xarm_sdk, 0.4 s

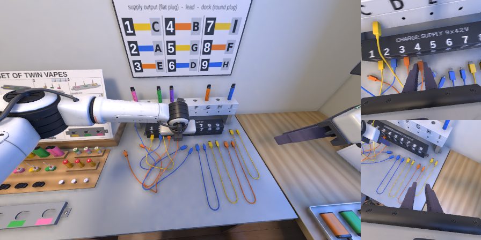R 359 -326 221, 44 16 -88, 34 -94 0, 26. L 525 -14 40, 40 0 -92, 0 -100 0, 16. Base. Head -4 42. Camera 153 -5 498, 74 -5 -67, -6 -100 0
right.set_servo_cartesian([359.5, -326.1, 221.2, -180.0, -28.2, 20.0])
right.set_gripper_position(175)
left.set_servo_cartesian([524.5, -14.0, 40.2, -179.9, -23.6, 0.2])
left.set_gripper_position(105)
base.move(0.0, 0.0, 0.0)
head.move(-3.5, 42.3)

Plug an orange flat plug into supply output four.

right.set_servo_cartesian([359.4, -326.2, 221.1, -179.9, -28.2, 20.0])
left.set_servo_cartesian([528.5, -13.3, 38.9, -179.9, -23.8, 0.2])
left.set_gripper_position(0)
